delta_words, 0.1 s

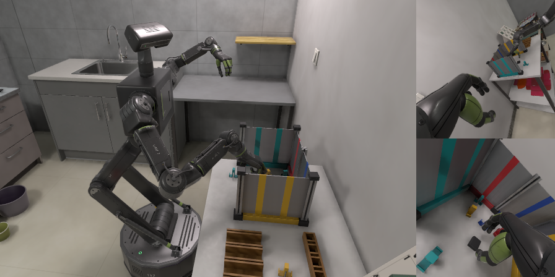R 189 727 929, 1 100 -1, 100 -1 1, 47, tips 15 16 124, 24 78 125, 6 78 125, -10 41 66, -21 39 59. L 96 456 1540, 19 94 -29, -52 35 78, 44, tips 15 -17 124, 23 -76 125, 6 -76 125, -10 -40 66, -21 -39 60. Base. Camera 793, 0 50 87, 100 0 0

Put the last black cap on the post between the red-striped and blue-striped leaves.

R down 20 cw 7 tipleft 1t500500500i500500500m500500500r500500500l500500499 L right 0 open 1t500500500i500500500m500500500r500500500l500500500 B500500500
